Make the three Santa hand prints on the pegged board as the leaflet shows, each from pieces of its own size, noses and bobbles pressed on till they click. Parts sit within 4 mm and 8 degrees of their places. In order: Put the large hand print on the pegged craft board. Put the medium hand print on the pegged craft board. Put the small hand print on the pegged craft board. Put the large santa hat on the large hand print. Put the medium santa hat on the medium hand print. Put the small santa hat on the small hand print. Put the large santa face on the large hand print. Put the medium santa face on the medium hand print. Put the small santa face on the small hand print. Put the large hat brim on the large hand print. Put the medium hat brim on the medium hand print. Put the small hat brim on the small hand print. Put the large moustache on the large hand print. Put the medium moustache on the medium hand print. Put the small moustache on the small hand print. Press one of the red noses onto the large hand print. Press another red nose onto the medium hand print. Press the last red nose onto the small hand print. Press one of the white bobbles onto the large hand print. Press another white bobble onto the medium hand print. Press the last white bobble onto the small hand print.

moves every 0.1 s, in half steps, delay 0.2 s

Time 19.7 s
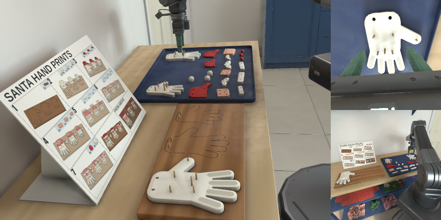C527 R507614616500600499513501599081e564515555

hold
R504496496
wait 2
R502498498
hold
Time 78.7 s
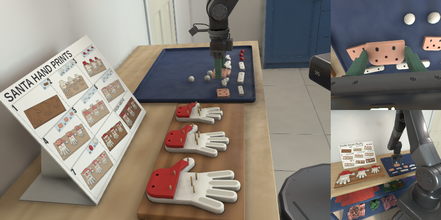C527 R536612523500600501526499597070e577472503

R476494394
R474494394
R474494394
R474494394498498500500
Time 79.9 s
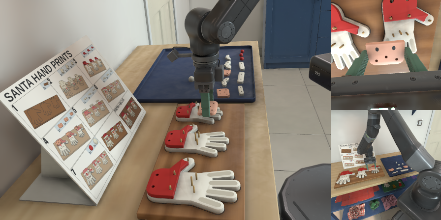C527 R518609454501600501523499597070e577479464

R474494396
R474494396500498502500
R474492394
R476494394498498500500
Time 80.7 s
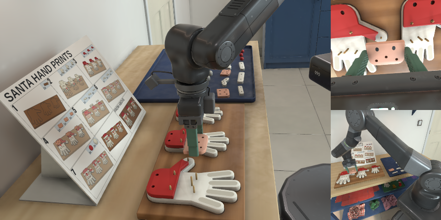C527 R506607408500600500521500598070e575496442

R485508441
R492512465
R496506486
hold
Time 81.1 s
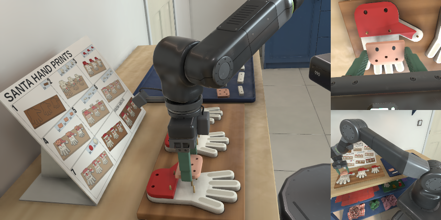C527 R502607391500600500521500598070e573508432

R500498502
hold
hold
hold
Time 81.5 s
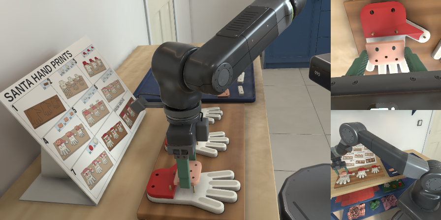C527 R501609388500600500521500598070e573511431

R502496504
R503496506
hold
hold
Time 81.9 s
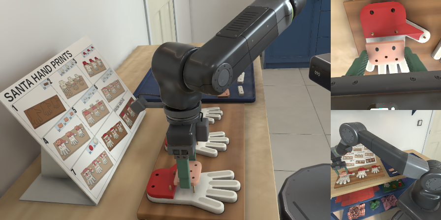C527 R501609388500600500521500598070e573511431

hold
R502506502
R502514502
R502522502
R500524502
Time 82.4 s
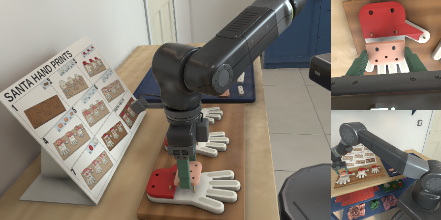C527 R501610388500600500521500598070e573511431

R500524502
R502520502
R502510502
hold
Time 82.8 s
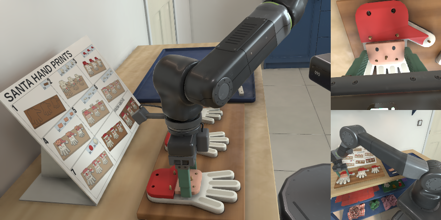C527 R501616388500600500521500598070e572514431

hold
R500498502500498500512
hold
hold
R502498502
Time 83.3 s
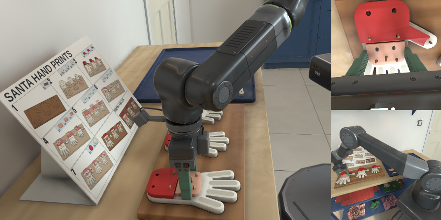C527 R501617388500600500520500598070e572515430

R502490502
R502474502
R503456506
R503444512
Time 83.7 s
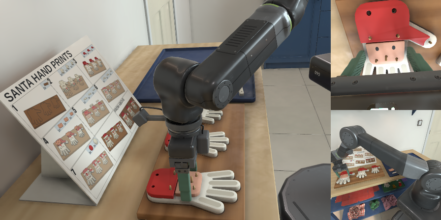C527 R501615388500600500520500598082e572514430

R510450533500500500496
R519468562
R526486586500498500500
R529498597
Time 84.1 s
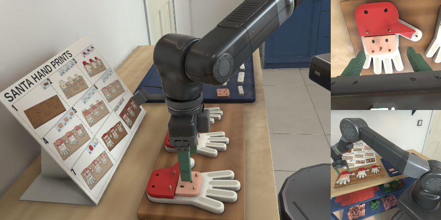C527 R502606393500600500520500598082e574506433

R530506603500498500496
R532508603500496500500
R532506603500496500496
R532506603
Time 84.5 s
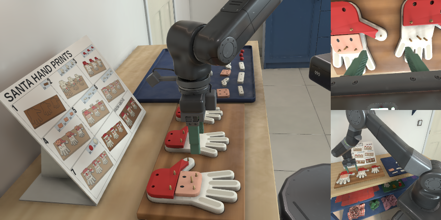C527 R509606414500600499518501598074e576493444

R530508603502498500497
R530508603502496500500
R530506601
R532506601500498500500
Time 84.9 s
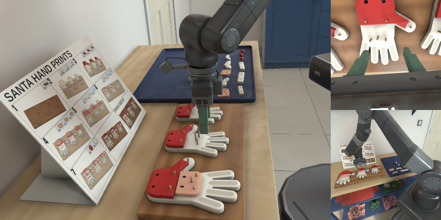C527 R514608433500600500516500599067e578484454

R532508603500496500500
R530508603
R530508601502498500500
R532508601502498500500
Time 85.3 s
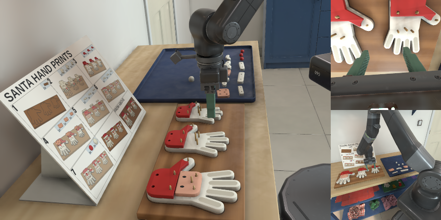C527 R522610458500600499513501599067e578478465

R532508601500496500500
R530506601
R530508601502498500500
R532508601502498500500
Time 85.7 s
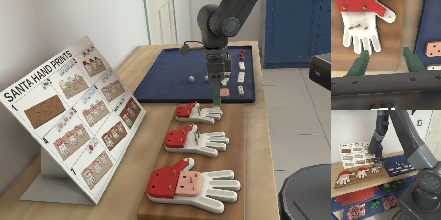C527 R528612480500600499511501599067e578475476

R531510595502496500500
R528512585
R520514566500498500500
R513516545
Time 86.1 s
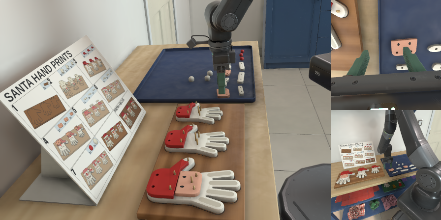C527 R535614501500600500509500600067e577473488

R509514523
R505508507
R502500502
hold
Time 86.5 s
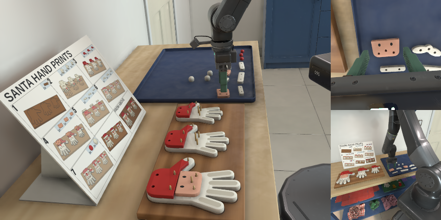C527 R537617509500600499508501600067e574475495

R502498500
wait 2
R502500498
R502500496
R502500498
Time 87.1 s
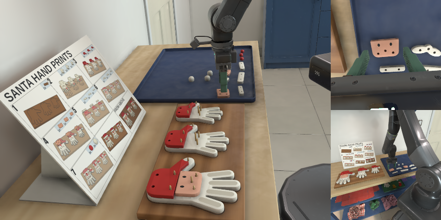C527 R537617509500600500508500600067e574475495

hold
hold
R502510500
R502522500
R500528500
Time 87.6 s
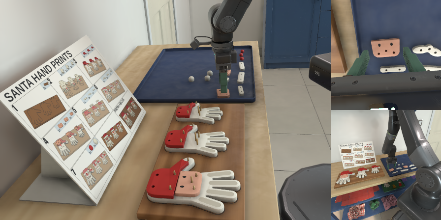C527 R537618509500600500508500600067e574475494

R502526500
R502514500
hold
hold
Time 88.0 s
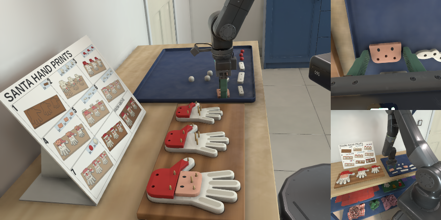C527 R537624509500600500508500600067e570479494

R502500500500500500496
hold
hold
R502498500500500500496
hold
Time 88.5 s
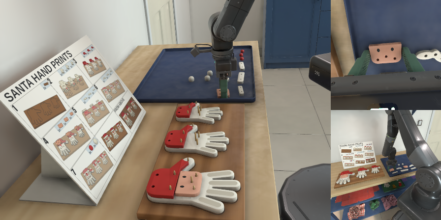C527 R537624509500600500508500600063e569479494

R500498500500500500496
hold
hold
hold
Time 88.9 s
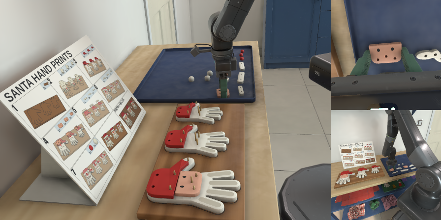C527 R537624509500600500508500600059e569479494

R502498500500500502496
hold
hold
hold
R502484498
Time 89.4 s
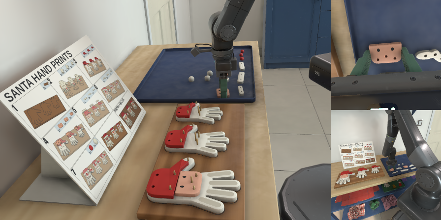C527 R537624509500600500508500600058e569479494

R499470494
R493460475
R482458450500502498500
R473466427
R470478413500504500500
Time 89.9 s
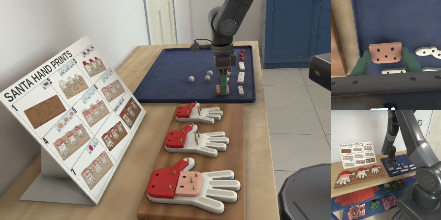C527 R536618507499600500509500600058e573476493

R467482407
R467484405500504500500
R467484405500506500500
R467484405498506500500
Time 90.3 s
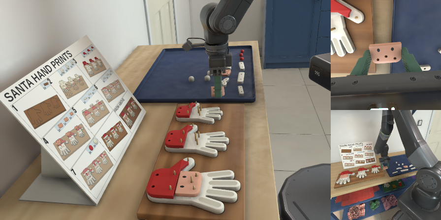C527 R530613492500600500511500599058e576474482

R467484405498504500500
R465486407498504500500
R465488407500504500500
R465488405500504502500
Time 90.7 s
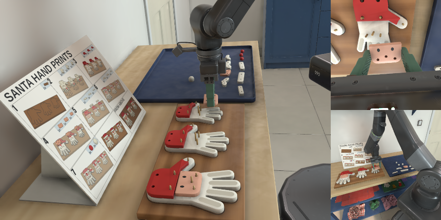C527 R522610468500600500515500599058e577477472

R467490405498506502500
R467492409498506500500
R470496417
R473502427500502500500
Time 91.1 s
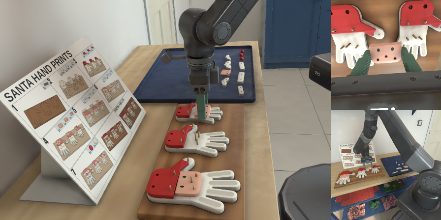C527 R515608450500600501518499598058e576481461

R482508448
R488510469498502500500
R496506486
R500502498
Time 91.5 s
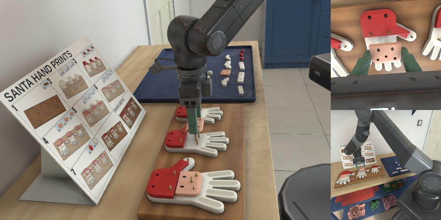C527 R508608432500600501521499598058e574488453

hold
hold
hold
hold
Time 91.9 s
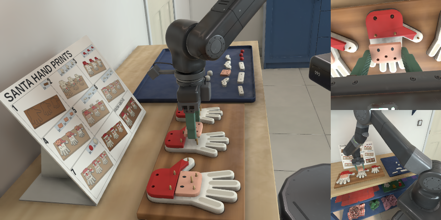C527 R507609430500600500521500598058e573489452

hold
R502496504
hold
R500498502
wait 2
R502508502
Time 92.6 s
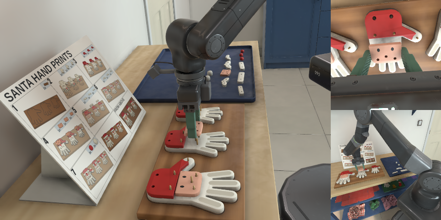C527 R507609430500600500521500598058e573489453

R502518502
R500524502
R502522502
R502522502
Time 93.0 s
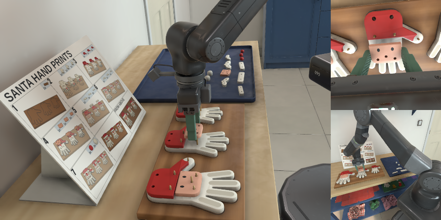C527 R507611430500600500521500598058e573490452

R502520502
hold
hold
R502498502
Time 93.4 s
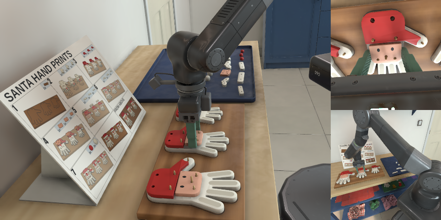C527 R507616430500600500521500598058e571493451

hold
R502498500500500500512
hold
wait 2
R500496502
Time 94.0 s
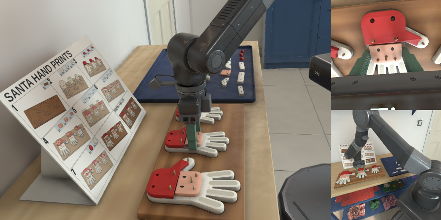C527 R507617430500600500521500598071e571494451

R500482502
R500466504
R505450509
R508444521500500500496
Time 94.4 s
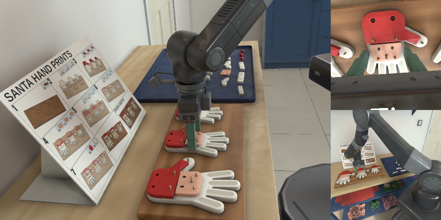C527 R507615430500600500521500598070e571493451

R516456549
R525480580500502500500
R529498597500504500500
R532504603500504500500
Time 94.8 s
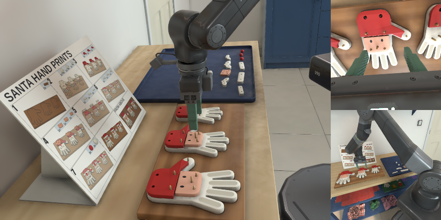C527 R509605435500600500521500598070e575485456

R534506605502504500496
R534508605502504500500
R534508603500504500496
R534508603500504500500
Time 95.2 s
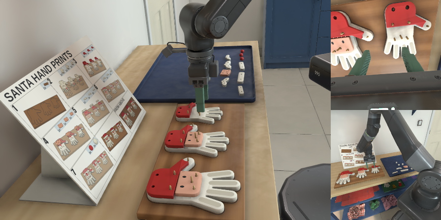C527 R516606460500600500524500597062e577478467

R534508605
R534508605502504500500
R534508603
R534506603500504500500
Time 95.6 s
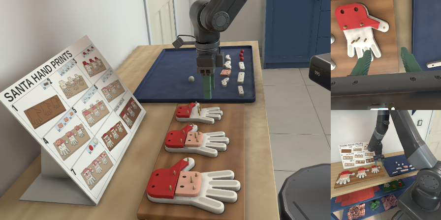C527 R524608482500600500526500596058e577474478

R534506603500504500500
R534508603502504500500
R534508603502504500500
R534508603
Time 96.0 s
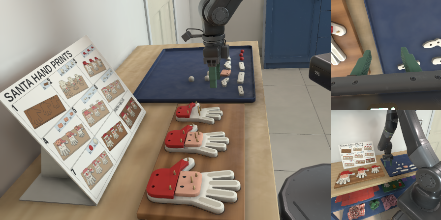C527 R530610502500600499529501596058e577472491

R534508603500504500500
R534508603
R534508601502504500500
R534508599502504500500
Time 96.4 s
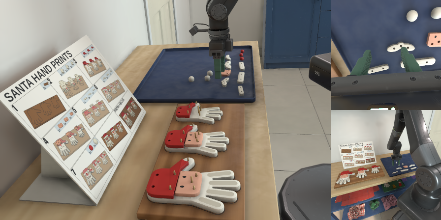C527 R538612527500600499532501595058e577472504

R531510591502504500500
R526512582
R519516558502502500500
R514518535
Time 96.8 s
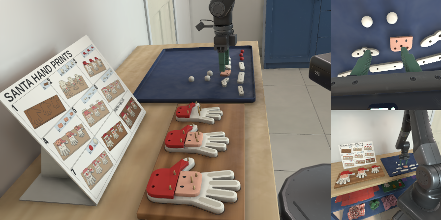C527 R545614548500600499535501594058e578474518

R506510513
hold
R502498498
hold
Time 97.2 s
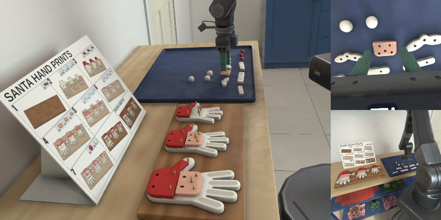C527 R547617555500600500535500594058e577477525

hold
hold
hold
R502498496
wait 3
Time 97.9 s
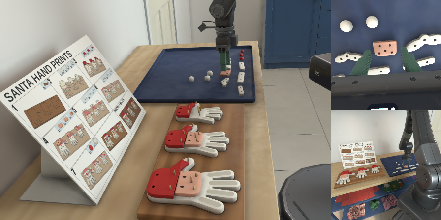C527 R547617554500600500535500594058e577477525

R504512498
R504524498
R502528498
R500524500
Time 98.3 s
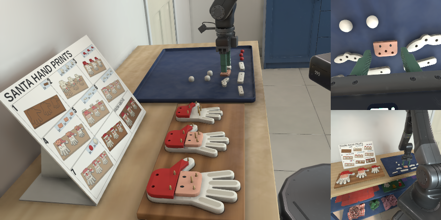C527 R547618554500600500535500594058e577477525

R502514500
hold
hold
R502498498500500502496
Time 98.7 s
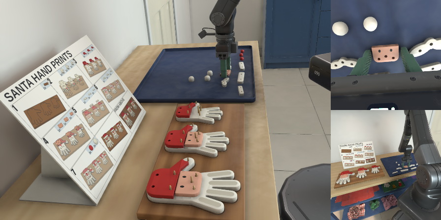C527 R547624554501600500535500594058e573481526

hold
hold
R502498498500500500496
hold
R502498500500500500496
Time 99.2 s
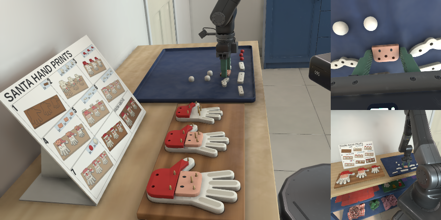C527 R547624554500600500535500594054e573481526

hold
hold
R502498498
R502498498500500500496
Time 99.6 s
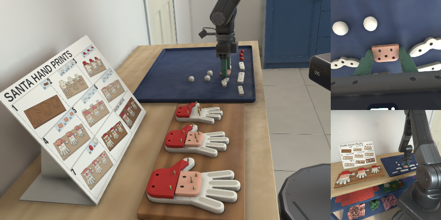C527 R547624554500600500535500594049e573481526

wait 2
R499484494
R496468484
R485464459
R476468432500498500500
R468476411500496500500
